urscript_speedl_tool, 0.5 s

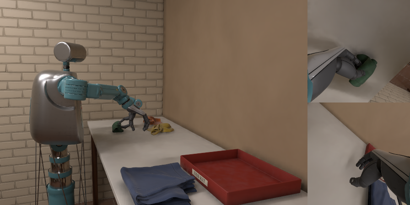R -79 337 1370, 0 100 0, 99 0 17, 42, tips 16 19 124, 21 75 125, 4 75 125. L -263 462 1997, -93 36 -9, -36 -93 -4, 6, tips 15 -35 125, 21 -56 126, 4 -56 125. Base. Camera 520, 0 14 99, 100 -1 0

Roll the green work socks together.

speedl(in_tool([0.000, 0.000, 0.000, 0.00, 0.00, 0.00]), a=5) # right
rq_move(143) # right
set_thumb([0.000, 0.000, 0.000]) # right
set_index([0.000, 0.000, 0.000]) # right
set_middle([0.000, 0.000, 0.000]) # right
speedl(in_tool([-0.001, 0.000, 0.001, -0.01, 0.02, 0.00]), a=5) # left
rq_move(255) # left
set_thumb([0.000, 0.003, 0.000]) # left
set_index([0.001, -0.003, 0.003]) # left
set_middle([0.000, 0.000, 0.000]) # left
set_base([0.000, 0.000, 0.000])
